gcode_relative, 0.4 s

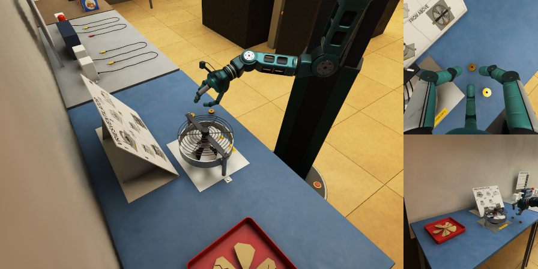R 294 -406 103, 30 -57 -76, -89 12 -44, 39, tips 0 -28 152, 24 14 152, -24 14 152. Base. Camera 958 26 717, -58 -38 -72, -52 86 -4

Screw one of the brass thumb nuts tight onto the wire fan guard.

G91 G1 X0.8 Y-3.0 Z-4.6 A0.3 B-0.1 C-0.1 S39.0
